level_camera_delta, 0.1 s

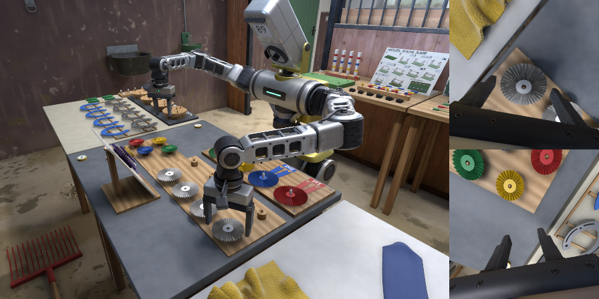R -271 417 1175, 0 100 0, -97 0 23, 48. L 9 494 545, 0 100 0, -92 0 40, 98. Base. Camera 537, 0 45 89, 100 0 0

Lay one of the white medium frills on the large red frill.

R500500500 L500505500500500500483 B500500500
